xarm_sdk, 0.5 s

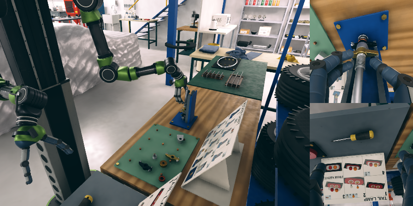R 336 -289 1079, 57 0 -82, 0 100 0, 126, tips 0 -75 146, 12 74 147, -12 74 147. L 511 464 1022, 27 -13 -95, 28 96 -5, 29, tips 0 24 145, 12 -22 146, -12 -22 147. Base. Camera 875 -511 1581, -44 75 -49, 86 51 1
right.set_servo_cartesian([335.5, -289.5, 1078.9, 179.8, 34.9, -180.0])
right.set_gripper_position(850)
right.move_thumb(0.0, -74.9, 145.6)
right.move_index(11.5, 73.7, 146.7)
right.move_middle(-11.5, 73.7, 146.7)
left.set_servo_cartesian([511.1, 463.6, 1022.0, -177.2, 17.2, 164.4])
left.set_gripper_position(197)
left.move_thumb(0.0, 24.0, 145.4)
left.move_index(11.5, -22.2, 146.3)
left.move_middle(-11.5, -22.4, 146.8)
base.move(0.0, 0.0, 0.0)

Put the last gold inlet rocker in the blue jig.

right.set_servo_cartesian([334.0, -289.5, 1079.4, 179.7, 35.0, -180.0])
right.move_thumb(0.0, -74.8, 145.6)
right.move_index(11.5, 73.6, 146.8)
right.move_middle(-11.5, 73.6, 146.8)
left.set_servo_cartesian([496.5, 373.0, 1015.4, -178.2, 12.5, 145.7])
left.set_gripper_position(537)
left.move_thumb(0.0, 49.0, 145.4)
left.move_index(11.5, -48.2, 146.3)
left.move_middle(-11.5, -48.4, 146.8)
base.move(0.0, -0.1, 0.0)
